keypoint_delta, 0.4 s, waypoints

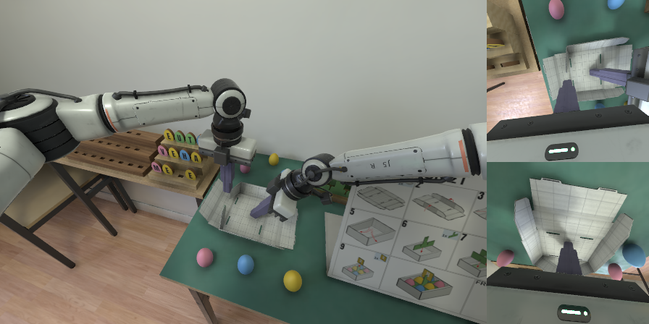R 37 487 335, -49 86 17, -31 1 -95, 0. L -44 396 360, -5 100 2, 95 6 -31, 0. Base. Camera 506, 0 64 77, 100 0 0

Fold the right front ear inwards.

R501517501503502497503502497 L497505513523496477521500463 B500500500
